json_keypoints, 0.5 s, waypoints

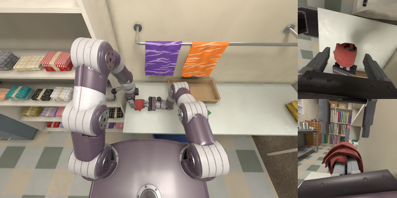R 440 76 155, 0 99 13, 95 -4 30, 8. L 429 99 213, 4 -8 -100, 100 0 4, 88. Base. Head 0 57. Camera 13 0 878, 54 0 -84, 0 -100 0
{"right": {"points": [440.3, -42.8, 139.1, 426.4, 76.7, 150.9, 453.0, 75.6, 159.3]}, "left": {"points": [424.4, 109.2, 332.3, 482.8, 99.2, 214.8, 375.1, 99.5, 210.7]}, "base": [0.0, 0.0, 0.000], "head": [0.002, 1.001]}

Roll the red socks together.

{"right": {"points": [440.4, -42.9, 139.1, 427.4, 76.5, 151.2, 452.1, 75.6, 158.9]}, "left": {"points": [442.6, 111.9, 333.7, 497.6, 103.4, 214.5, 389.9, 104.1, 213.5]}}
